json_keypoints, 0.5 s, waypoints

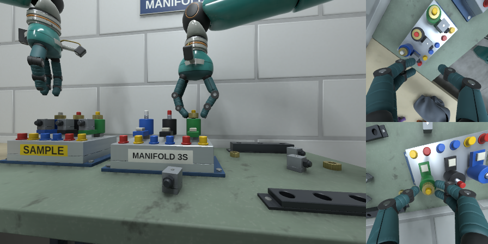R 503 12 129, 1 2 -100, 15 99 2, 31, tips 0 -24 146, 12 23 146, -12 24 147. L 463 397 194, 1 0 -100, -77 -63 0, 45, tips 0 31 145, 12 -31 147, -12 -31 146. Base. Head 6 0. Camera 183 9 103, 99 10 0, 10 -99 0
{"right": {"points": [501.4, 9.5, 249.3, 498.8, -13.1, 128.8, 506.6, 36.8, 129.8], "thumb": [0.0, -24.2, 145.7], "index": [11.5, 23.2, 146.4], "middle": [-11.5, 23.8, 146.9]}, "left": {"points": [461.5, 397.7, 313.5, 437.5, 376.6, 193.4, 487.8, 417.8, 193.7], "thumb": [0.0, 31.3, 145.1], "index": [11.5, -30.7, 146.6], "middle": [-11.5, -30.7, 146.3]}, "base": [0.0, 0.0, 0.000], "head": [0.103, 0.002]}

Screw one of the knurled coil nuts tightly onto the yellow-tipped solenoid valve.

{"right": {"points": [506.0, 10.7, 249.3, 526.5, -1.1, 129.0, 483.8, 26.6, 129.7], "thumb": [0.0, -24.3, 145.7], "index": [11.5, 23.3, 146.3], "middle": [-11.5, 24.0, 146.8]}, "left": {"points": [461.6, 397.7, 313.7, 437.5, 376.6, 193.6, 488.1, 418.0, 193.9], "thumb": [0.0, 32.0, 145.2], "index": [11.5, -30.8, 146.5], "middle": [-11.5, -30.3, 146.4]}, "base": [0.1, 0.0, 0.000], "head": [0.103, 0.000]}
